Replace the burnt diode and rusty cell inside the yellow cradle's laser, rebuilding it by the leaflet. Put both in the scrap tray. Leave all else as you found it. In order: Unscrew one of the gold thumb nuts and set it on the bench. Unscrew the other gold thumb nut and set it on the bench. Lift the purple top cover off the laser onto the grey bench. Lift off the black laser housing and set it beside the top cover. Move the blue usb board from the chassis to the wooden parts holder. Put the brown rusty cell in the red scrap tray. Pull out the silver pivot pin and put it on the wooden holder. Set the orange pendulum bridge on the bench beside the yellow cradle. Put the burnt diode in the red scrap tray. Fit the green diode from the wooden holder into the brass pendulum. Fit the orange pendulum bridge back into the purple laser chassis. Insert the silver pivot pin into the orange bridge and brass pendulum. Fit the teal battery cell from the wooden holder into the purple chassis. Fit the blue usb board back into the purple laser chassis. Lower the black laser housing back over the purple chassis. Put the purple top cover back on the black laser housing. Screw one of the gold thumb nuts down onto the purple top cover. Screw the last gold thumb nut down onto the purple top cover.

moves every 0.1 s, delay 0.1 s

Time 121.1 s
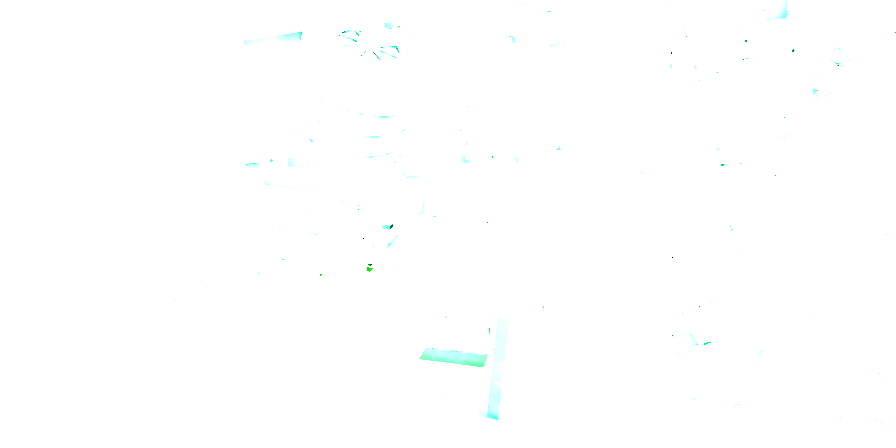C521 R576561526500600500578500562128e648505546 L507568439500600500591500458013e501524368

L479503475
L472515468
L468522463
L466525461
L466525461
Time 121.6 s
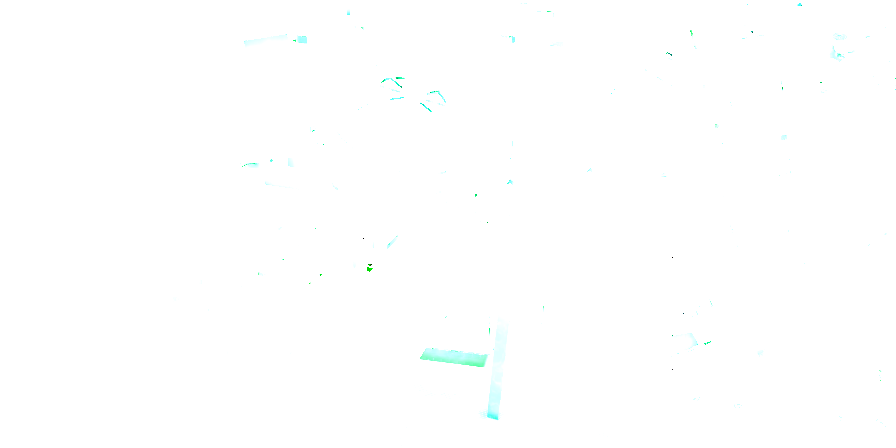C521 R576561526500600500578500562128e648505546 L493573423501600500591500458013e507530355

L470525464
L474525469e516511485
L481522479
L488518488
L495512494
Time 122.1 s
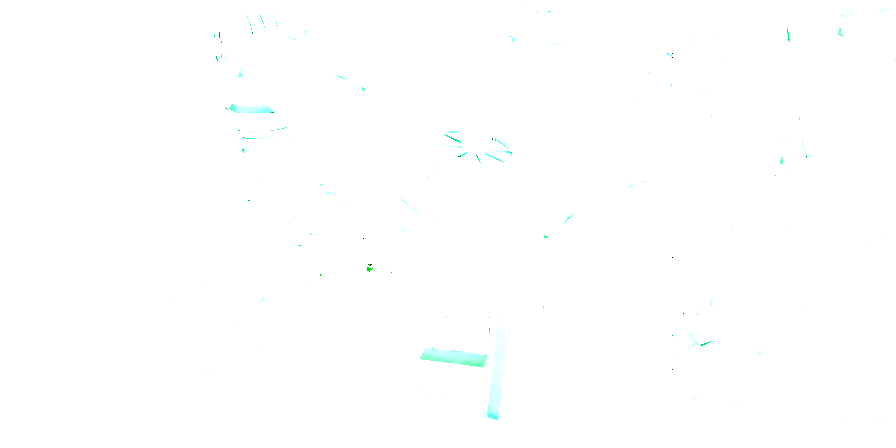C521 R576561526500600500578500562128e648505546 L479586407500600500591500458013e517536344

L498506498
L500503500
hold
hold
L500504500
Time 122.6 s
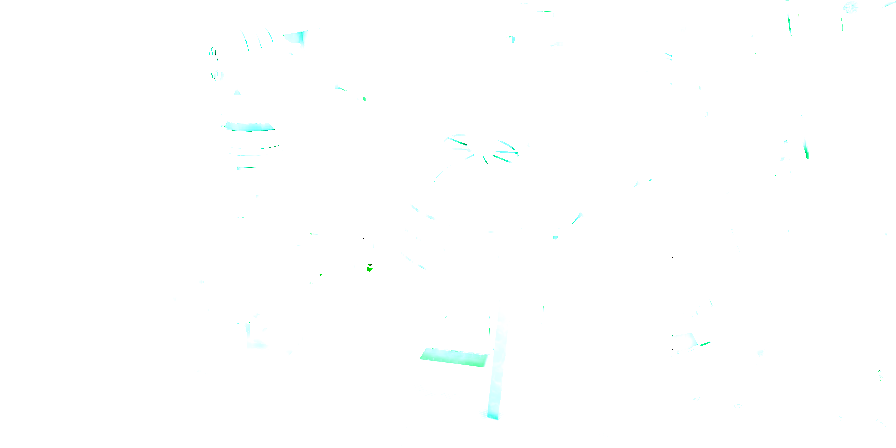C521 R576561526500600500578500562128e648505546 L478589406500600500591500458013e518536343

L500509500
L500515500
L500518500
L500515500500501500500
L500509501500501500510
